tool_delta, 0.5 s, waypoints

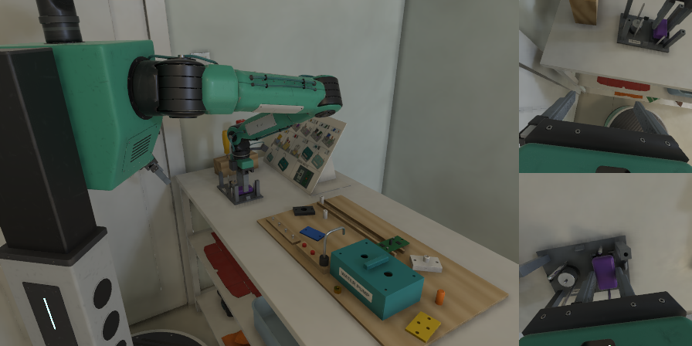R -80 566 1183, 0 100 -1, 47 -1 -88, 37. L -379 514 1191, 46 85 24, 46 0 -89, 110. Base. Camera 610, -1 40 92, 100 3 0

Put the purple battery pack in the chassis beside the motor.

R499499511500499500490 L500500501 B500500500
